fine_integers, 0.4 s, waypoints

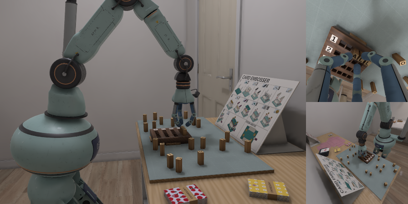R 429 -14 85, -2 0 -100, 5 -100 0, 24, tips 0 -20 146, 18 10 147, -17 10 147. Base. Camera 189 -1007 364, 11 98 -18, 99 -12 -3
42859,-1371,8468,31385,775,-343,2426,0,-2014,14643,1751,973,14695,-1741,1025,14690,0,0,0

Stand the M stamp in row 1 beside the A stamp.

42887,-9712,9300,30077,9069,-393,2534,0,-1971,14645,1838,1009,14697,-1828,1062,14693,-15,17,-1
